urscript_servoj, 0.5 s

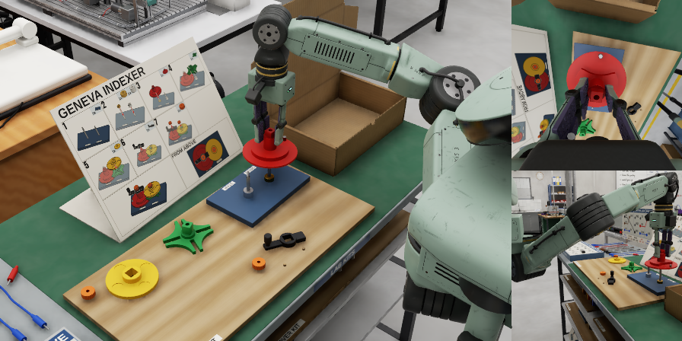R joints 63 118 -76 88 118 -103 109, 712 -110 154, 0 0 -100, -98 -22 0, 27. Torso joints 552. Base. Camera -90 769 926, 56 -58 -59, -72 -69 0
servoj([1.1023, 2.0538, -1.3316, 1.5380, 2.0576, -1.7936, 1.9052])
rq_move(197)
set_torso([0.552])
set_base([0.000, 0.000, 0.0000])

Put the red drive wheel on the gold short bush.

servoj([1.1198, 2.0145, -1.3682, 1.6073, 2.0262, -1.7324, 1.9263])
rq_move(217)
